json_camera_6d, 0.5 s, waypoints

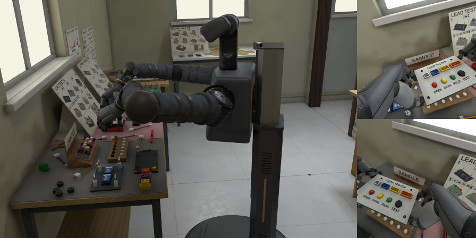R -299 -25 1545, 11 99 -7, -99 10 -14, 29, tips 15 16 124, 15 78 126, 6 43 74, -10 40 66, -22 39 60. L -272 34 1383, -2 71 71, 99 -9 12, 29, tips 15 -16 125, 15 -78 125, 7 -43 74, -10 -40 66, -21 -39 59. Base. Camera 659, -4 -94 -35
{"right": {"position": [-0.299, -0.025, 1.545], "rotation": [0.130, -0.080, -0.988, -0.986, 0.098, -0.137], "gripper": 0.029, "thumb": [0.015, 0.016, 0.124], "index": [0.015, 0.078, 0.126], "middle": [0.006, 0.043, 0.074], "ring": [-0.010, 0.040, 0.066], "little": [-0.022, 0.039, 0.060]}, "left": {"position": [-0.272, 0.034, 1.383], "rotation": [-0.151, -0.702, 0.696, 0.988, -0.094, 0.120], "gripper": 0.029, "thumb": [0.015, -0.016, 0.125], "index": [0.015, -0.078, 0.125], "middle": [0.007, -0.043, 0.074], "ring": [-0.010, -0.040, 0.066], "little": [-0.021, -0.039, 0.059]}, "base": [0.000, 0.000, 0.000]}

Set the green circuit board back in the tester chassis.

{"right": {"position": [-0.297, -0.025, 1.542], "rotation": [0.133, -0.085, -0.988, -0.985, 0.098, -0.141], "gripper": 0.029, "thumb": [0.020, 0.016, 0.124], "index": [0.016, 0.078, 0.125], "middle": [0.006, 0.044, 0.073], "ring": [-0.010, 0.041, 0.065], "little": [-0.021, 0.039, 0.060]}, "left": {"position": [-0.272, 0.032, 1.385], "rotation": [-0.147, -0.703, 0.696, 0.989, -0.087, 0.121], "gripper": 0.030, "thumb": [0.020, -0.016, 0.125], "index": [0.016, -0.078, 0.126], "middle": [0.007, -0.043, 0.073], "ring": [-0.010, -0.040, 0.066], "little": [-0.021, -0.039, 0.059]}, "base": [0.000, 0.000, 0.056]}
